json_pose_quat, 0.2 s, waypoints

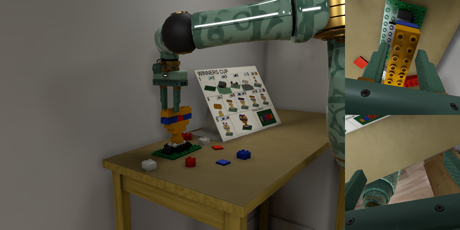R 544 -361 1188, 0 0 -100, 0 -100 0, 110. L 563 295 958, 0 0 -100, 97 26 0, 39. Base. Camera -269 876 1134, 80 -57 -19, -58 -81 -2
{"right": {"position": [0.544, -0.361, 1.188], "rotation": [0.000, -1.000, 0.000, 0.001], "gripper": 0.110}, "left": {"position": [0.563, 0.295, 0.958], "rotation": [0.000, 0.608, 0.794, 0.003], "gripper": 0.039}, "base": [0.000, 0.000, 0.000]}

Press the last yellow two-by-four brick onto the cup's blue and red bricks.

{"right": {"position": [0.543, -0.361, 1.188]}, "left": {"position": [0.562, 0.295, 0.972], "rotation": [-0.003, 0.604, 0.797, 0.004]}}
